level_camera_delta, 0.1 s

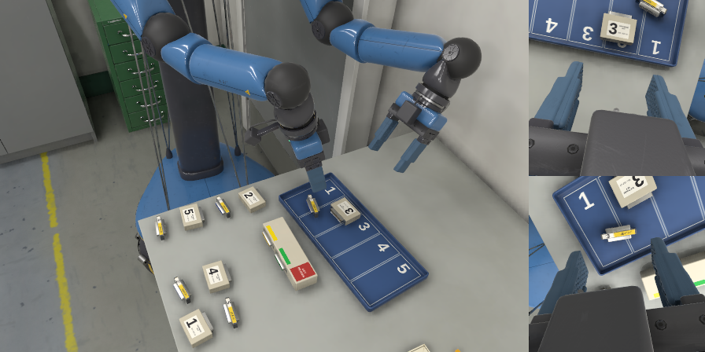R 91 647 635, 25 97 6, 24 0 -97, 66. L 248 639 671, -49 82 -30, -52 0 85, 66. Camera 769, -1 72 69, 100 1 0

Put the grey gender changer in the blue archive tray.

done
